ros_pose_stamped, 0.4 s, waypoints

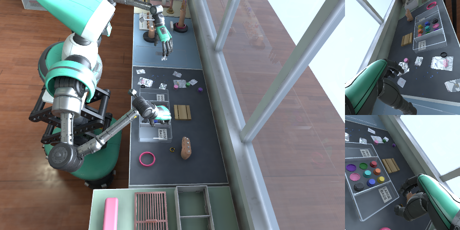R 456 -268 928, 0 1 -100, 79 61 0, 30, tips 16 24 124, 23 69 125, 6 70 125, -10 40 66, -21 39 60. L 453 277 918, 0 0 -100, -57 82 0, 92, tips 15 12 123, 21 -90 126, 4 -99 126, -13 -91 122, -31 -95 107. Base. Camera 398 -930 1827, 11 62 -78, 99 0 14
right_pose: {position: {x: 0.4565, y: -0.2679, z: 0.9285}, orientation: {x: -0.440, y: -0.898, z: -0.003, w: 0.002}}
right_gripper: {position: 0.0304}
right_thumb: {thumb_x: 0.0155, thumb_y: 0.0241, thumb_z: 0.1244}
right_index: {index_x: 0.0235, index_y: 0.0694, index_z: 0.1254}
right_middle: {middle_x: 0.0064, middle_y: 0.0697, middle_z: 0.1253}
right_ring: {ring_x: -0.0096, ring_y: 0.0399, ring_z: 0.0662}
right_little: {little_x: -0.0212, little_y: 0.0394, little_z: 0.0596}
left_pose: {position: {x: 0.4530, y: 0.2774, z: 0.9177}, orientation: {x: -0.301, y: 0.954, z: 0.000, w: 0.000}}
left_gripper: {position: 0.0916}
left_thumb: {thumb_x: 0.0149, thumb_y: 0.0121, thumb_z: 0.1229}
left_index: {index_x: 0.0213, index_y: -0.0899, index_z: 0.1256}
left_middle: {middle_x: 0.0040, middle_y: -0.0991, middle_z: 0.1255}
left_ring: {ring_x: -0.0125, ring_y: -0.0910, ring_z: 0.1219}
left_little: {little_x: -0.0309, little_y: -0.0953, little_z: 0.1071}
base: {forward: 0.0000, left: 0.0000, turn_left: 0.000}

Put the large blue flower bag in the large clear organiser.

right_pose: {position: {x: 0.4543, y: -0.2650, z: 0.9305}, orientation: {x: -0.440, y: -0.898, z: -0.002, w: 0.000}}
right_gripper: {position: 0.0307}
right_thumb: {thumb_x: 0.0153, thumb_y: 0.0234, thumb_z: 0.1240}
right_index: {index_x: 0.0236, index_y: 0.0700, index_z: 0.1256}
right_middle: {middle_x: 0.0064, middle_y: 0.0696, middle_z: 0.1249}
right_little: {little_x: -0.0207, little_y: 0.0398, little_z: 0.0592}
left_pose: {position: {x: 0.4510, y: 0.2802, z: 0.9178}, orientation: {x: -0.301, y: 0.954, z: -0.003, w: 0.001}}
left_thumb: {thumb_x: 0.0147, thumb_y: 0.0118, thumb_z: 0.1227}
left_index: {index_x: 0.0212, index_y: -0.0906, index_z: 0.1256}
left_middle: {middle_x: 0.0042, middle_y: -0.0980, middle_z: 0.1254}
left_ring: {ring_x: -0.0126, ring_y: -0.0912, ring_z: 0.1221}
left_little: {little_x: -0.0309, little_y: -0.0955, little_z: 0.1072}
base: {forward: 0.0000, left: 0.0002, turn_left: 0.000}
